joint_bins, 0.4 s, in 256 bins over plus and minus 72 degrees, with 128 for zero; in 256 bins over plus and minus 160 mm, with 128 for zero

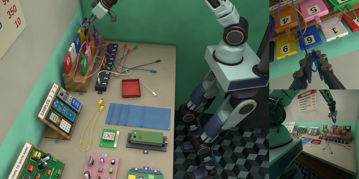R joints 29 39 2 81 24 20 -26, 719 -318 278, 65 -17 -74, 34 94 8, 11. Torso joints 398. Base. Camera 676 949 1044, -13 -69 -71, -98 18 0

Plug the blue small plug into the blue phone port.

137 138 143 126 127 108 113 12 128 128 128 128
